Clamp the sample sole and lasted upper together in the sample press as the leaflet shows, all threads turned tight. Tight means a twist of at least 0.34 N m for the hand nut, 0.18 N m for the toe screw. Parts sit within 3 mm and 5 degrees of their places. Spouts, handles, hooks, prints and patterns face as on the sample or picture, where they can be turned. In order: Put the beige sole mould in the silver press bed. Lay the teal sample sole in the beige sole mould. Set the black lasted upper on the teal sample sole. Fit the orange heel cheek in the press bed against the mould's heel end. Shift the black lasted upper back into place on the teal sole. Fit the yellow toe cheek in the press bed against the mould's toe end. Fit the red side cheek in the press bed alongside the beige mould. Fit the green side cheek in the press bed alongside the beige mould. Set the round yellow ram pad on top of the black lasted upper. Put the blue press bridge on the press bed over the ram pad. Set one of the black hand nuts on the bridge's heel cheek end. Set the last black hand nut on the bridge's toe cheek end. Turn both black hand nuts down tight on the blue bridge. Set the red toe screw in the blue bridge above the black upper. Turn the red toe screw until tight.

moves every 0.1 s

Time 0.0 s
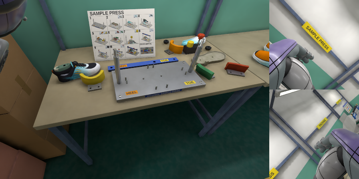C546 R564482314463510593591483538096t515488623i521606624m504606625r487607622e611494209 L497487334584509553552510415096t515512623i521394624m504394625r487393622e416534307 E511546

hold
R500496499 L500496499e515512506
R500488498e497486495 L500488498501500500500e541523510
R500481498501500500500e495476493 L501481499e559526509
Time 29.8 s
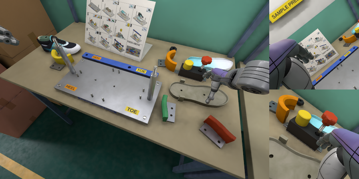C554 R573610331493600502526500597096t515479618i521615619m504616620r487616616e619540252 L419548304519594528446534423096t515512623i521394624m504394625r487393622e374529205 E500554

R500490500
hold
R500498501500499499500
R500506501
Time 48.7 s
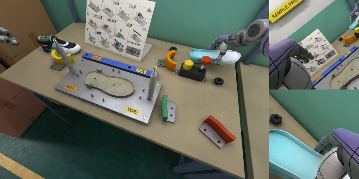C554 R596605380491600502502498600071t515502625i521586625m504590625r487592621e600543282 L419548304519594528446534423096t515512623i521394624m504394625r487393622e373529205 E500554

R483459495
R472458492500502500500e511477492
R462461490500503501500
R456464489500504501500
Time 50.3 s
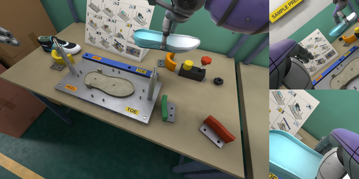C554 R521572361491599504522498598071t515502625i521586625m504590625r487592621e586526295 L419549304519594528446534423096t515512623i521394624m504394625r487393622e374529205 E500554

R444500486500505500500e460496521
R445504485500504501500e455500520
R445508485500504501500e454500517
R446515486499504500500
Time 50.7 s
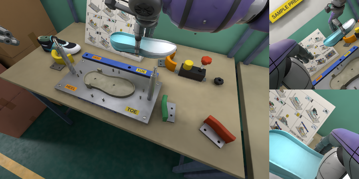C554 R499573354490599504528498596071t515502625i521586625m504590625r487592621e568525303 L419548304519594528446534423096t515512623i521394624m504394625r487393622e374529205 E500554

R446518487500504500500
R447522486500504500500
R450525487501504501500
R452530488501503501500e450516502
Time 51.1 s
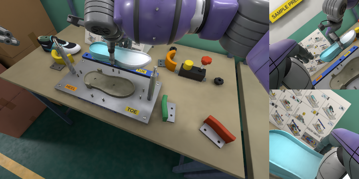C554 R477581349491599505534498594071t515502625i521586625m504590625r487592621e547531307 L419548304519594528446534423096t515512623i521394624m504394625r487393622e374529205 E500554

R458536489500503500500e456520498
R469542492500502500500e466534495
R481544495e479544492
R492537497e490536493
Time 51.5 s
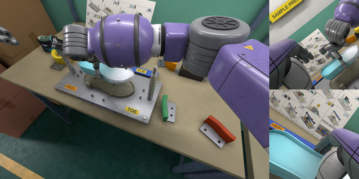C554 R464598345491599505537499593071t515502625i521586625m504590625r487592621e533543305 L419548304519594528446534423096t515512623i521394624m504394625r487393622e374529205 E500554

R498525499e496521495
R500512500
R500504500
R500500500500501500500
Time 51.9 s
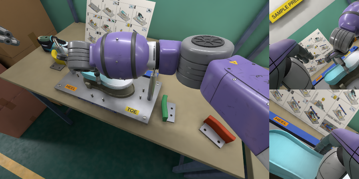C554 R463604345491599506537498593071t515502625i521586625m504590625r487592621e532549304 L419549304519594528446534423096t515512623i521394624m504394625r487393622e374529205 E500554

hold
hold
R500503500
R501507500t501513500m500496500r500497501
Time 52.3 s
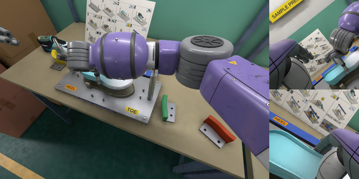C554 R463605345491599506537498593071t515502625i521586625m504590625r487592621e532549304 L419549304519594528446534423096t515512623i521394624m504394625r487393622e374529205 E500554

R501511499
R501512500e501512497
R500511500r501499500e501514496
R500511500500500501500e500513496
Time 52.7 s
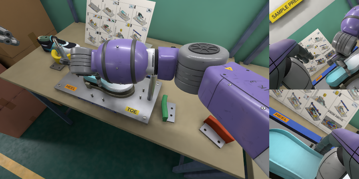C554 R463609345491599505537498593071t516502624i521586625m504590625r487592622e532553302 L419548304519594528446534423096t515512623i521394624m504394625r487393622e374529205 E500554

R500508500
R500507500
hold
hold
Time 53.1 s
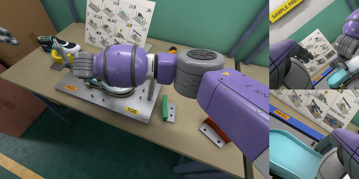C554 R463612345490599506537498593071t516502624i521586625m504590625r488592622e532556302 L419549304519594528446534423096t515512623i521394624m504394625r487393622e374529205 E500554

hold
R500501500t499510500i500495500r500499500
Rt500503500i500498500m500499500
R500501500500500500500t500499500i500501500m500501500r500501500
Rt500499500i500502500m500502500r500502500
Rt500499500i500502500m500502500r500503500
Rt500499500i500502500m500502500r500503500
Rt500495500i500507500m500505500r500505500
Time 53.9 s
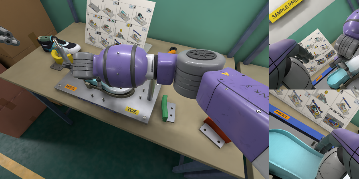C554 R463613345490599506537498593078t516498624i521590625m504593625r488596622e532556302 L419549304519594528446534423096t515512623i521394624m504394625r487393622e374529205 E500554

Rt499493500i500510500m500507500r500506500
Rt499495500r500503500
Rt499500500
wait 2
Rt500501500
hold
R500499500
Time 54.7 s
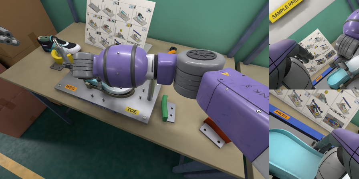C554 R463613345490599506537498593090t515494624i521600625m504599625r488600622e532556302 L419549304519594528446534423096t515512623i521394624m504394625r487393622e374529205 E500554

R500495500
R500488500
R500478500
R500468500
